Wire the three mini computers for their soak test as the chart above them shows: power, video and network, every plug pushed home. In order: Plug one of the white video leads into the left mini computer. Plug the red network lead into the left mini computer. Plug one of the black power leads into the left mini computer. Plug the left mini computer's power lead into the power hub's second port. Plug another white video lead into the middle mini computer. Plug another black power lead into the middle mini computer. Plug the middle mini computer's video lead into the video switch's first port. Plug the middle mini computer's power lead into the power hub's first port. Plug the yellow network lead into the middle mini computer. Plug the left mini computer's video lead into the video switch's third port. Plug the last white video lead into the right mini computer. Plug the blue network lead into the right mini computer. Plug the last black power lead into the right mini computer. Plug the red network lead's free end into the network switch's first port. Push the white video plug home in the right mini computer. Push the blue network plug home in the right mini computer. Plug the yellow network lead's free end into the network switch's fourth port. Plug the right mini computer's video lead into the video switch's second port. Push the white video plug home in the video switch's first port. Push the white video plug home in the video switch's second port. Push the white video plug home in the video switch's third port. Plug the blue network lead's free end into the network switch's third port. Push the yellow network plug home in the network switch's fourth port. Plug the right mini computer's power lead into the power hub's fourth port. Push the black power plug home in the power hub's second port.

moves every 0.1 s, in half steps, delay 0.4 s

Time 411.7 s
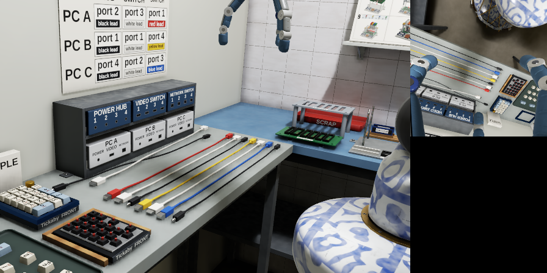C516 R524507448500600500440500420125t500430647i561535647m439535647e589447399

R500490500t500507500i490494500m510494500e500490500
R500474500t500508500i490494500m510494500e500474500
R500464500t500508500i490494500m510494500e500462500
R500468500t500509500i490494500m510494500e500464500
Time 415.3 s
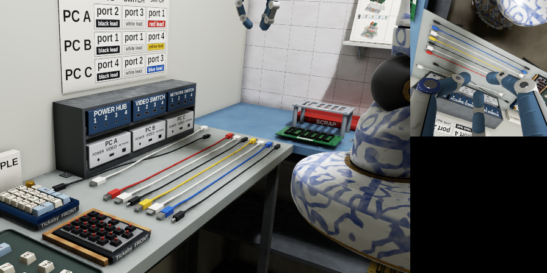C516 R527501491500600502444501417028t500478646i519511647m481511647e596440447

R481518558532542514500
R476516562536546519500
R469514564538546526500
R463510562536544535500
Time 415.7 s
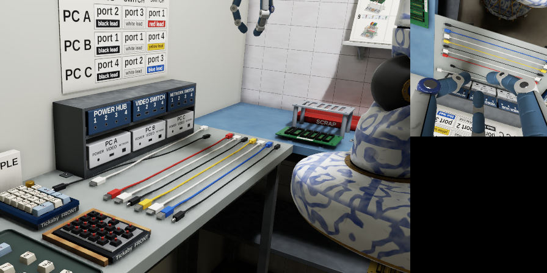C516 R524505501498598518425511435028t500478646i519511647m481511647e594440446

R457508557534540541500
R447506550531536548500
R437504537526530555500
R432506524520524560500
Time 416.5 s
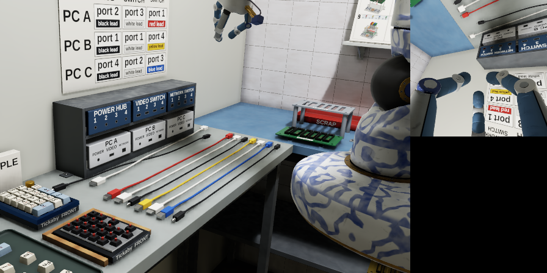C516 R505508524474574562403477487028t500478646i519511647m481511647e589440446

R433554427466486545500
R446612409464466518500
R456638399458460503500
R458612400445474506500
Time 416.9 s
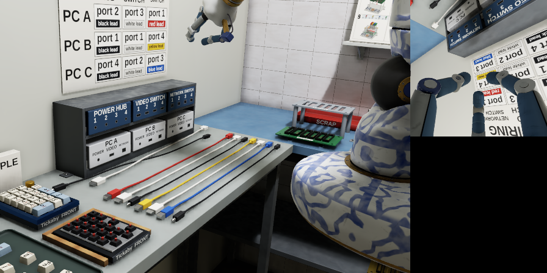C516 R488513518447562558422438495028t500478646i519511647m481511647e586440446

R465582403434492505500
R474566408432498501500e452514527
R485558414434500495500e458516529
R496550419437502490500e464516528
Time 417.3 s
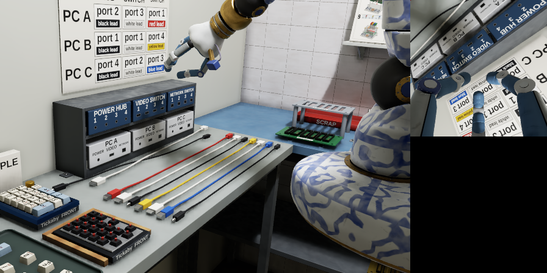C516 R477535498432569526429429501028t500478646i519511647m481511647e574442448

R504544425442502487500e466514525
R508536436451502485500e472514524
R513528447459502484500e477512520
R513522457466502485500e482510517
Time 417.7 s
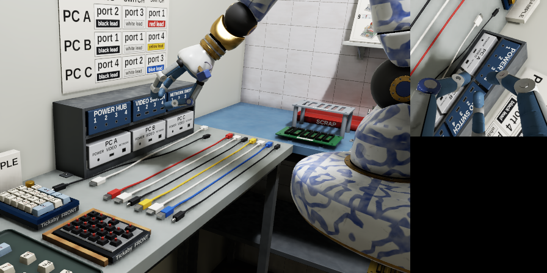C516 R473546481433574497429437530028t500478646i519511647m481511647e567444452

R511516466474502488500e485508514
R507508480483500492500e490506510
R506504489491500496500
hold
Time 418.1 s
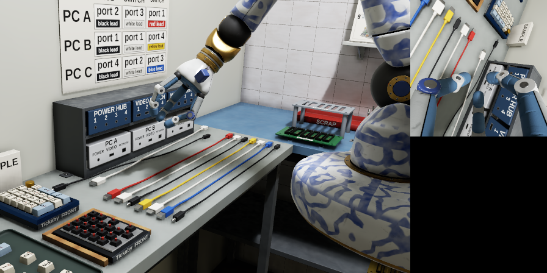C516 R476554467441576472424460551028t500478646i519511647m481511647e561447457

hold
hold
hold
R477516510
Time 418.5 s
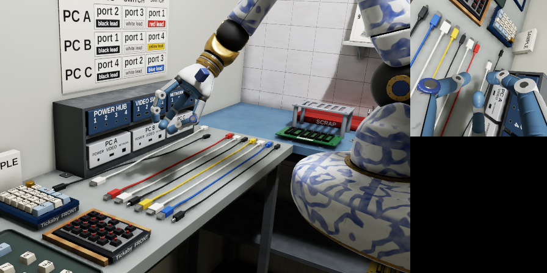C516 R477556464444576466423467554028t500478646i519511647m481511647e559448459

R454534521
R438556526
R434566528
R432570527
R433570522
R444560515
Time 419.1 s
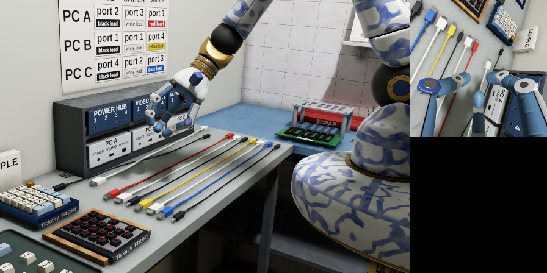C516 R472559466444576466422467554028t500478646i519511647m481511647e554451461

R457544507
R476522502
R492508501
hold
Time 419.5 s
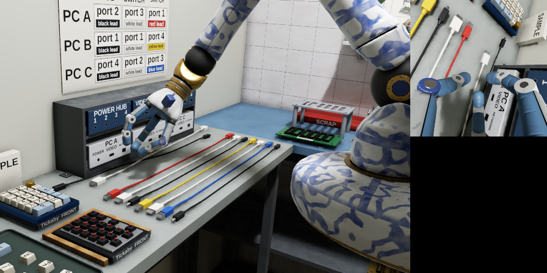C516 R457575471445576465422468554028t500478646i519511647m481511647e537466469

hold
hold
hold
hold
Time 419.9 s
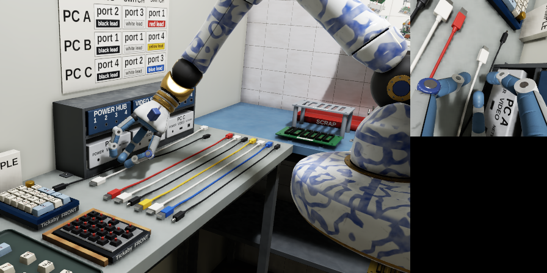C516 R452579472444576466422467554028t500478646i519511647m481511647e534469470

R499498502
hold
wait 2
R489506494
R478514489
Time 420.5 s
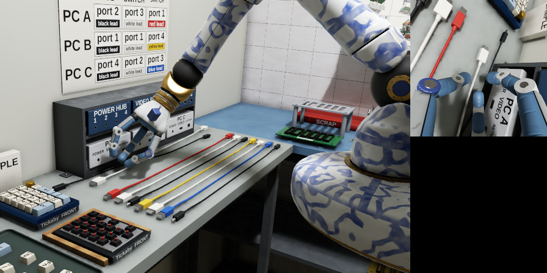C516 R452579472444576466423467554028t500478646i519511647m481511647e534469470

R471518486
R472518487500502500500
R482520491
R492520497
R498518499
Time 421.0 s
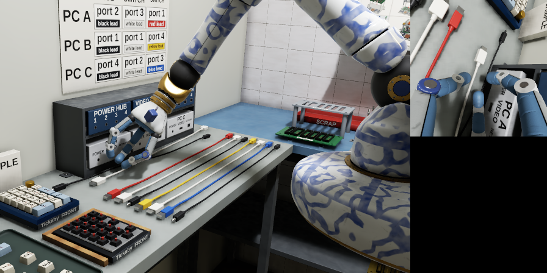C516 R449581470444576466423467554028t500478646i519511647m481511647e531472470

R500516500
hold
R502504501
hold
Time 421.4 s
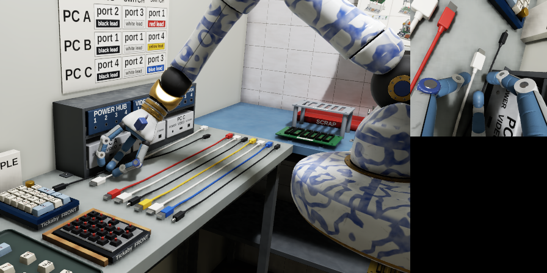C516 R446585469444576466423468555028t500478646i519511647m481511647e529475470

Rt500498501
R503504500
R512500494
R523498490t500497502
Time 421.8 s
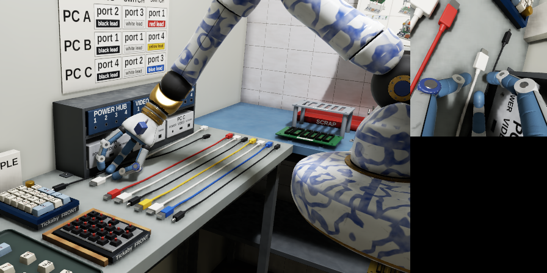C516 R446586469444575466423467555027t500479646i519511647m482511647e528476470

R529496484t500496502
R528498483
R528500483
R526500485
R517500490
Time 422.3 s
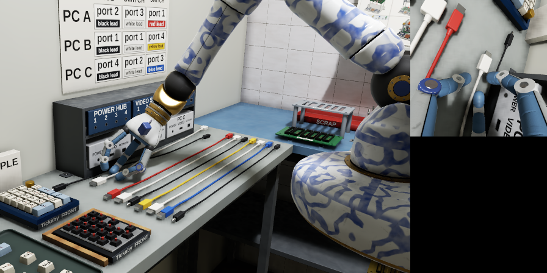C516 R450586467444575466423467555028t500478647i519511647m481511647e530473470

R506498495501498498500
R496494495508488486500t500499500
R490488493516478475500
R487486490523472470500t500501499
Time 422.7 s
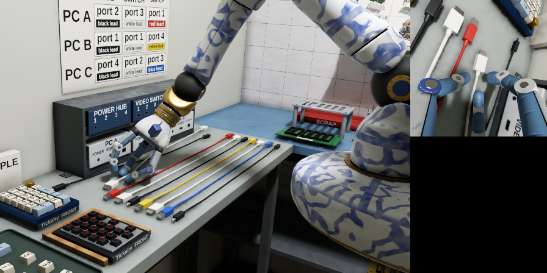C516 R455586464444576467423467555028t500477647i519511647m481511647e533471470

R488488489527472468500
R487492488529472469500
R484494485530472470500t500501500
R484496485532472471500e465540411
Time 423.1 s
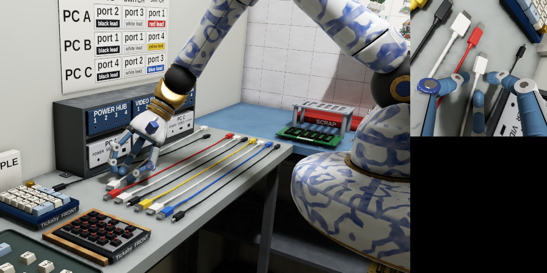C516 R454584463456584467415472544029t500476647i519511647m481511647e531470465

R483496482533474473500e466550402
R482498477534472475500e469558402
R484500478533474480500e475558414
R491500486522482487500e487540445
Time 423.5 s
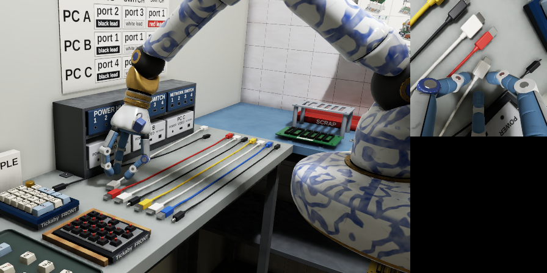C516 R452583460484597480403487518028t500478647i519511647m481511647e522476444

R496500495
hold
hold
hold
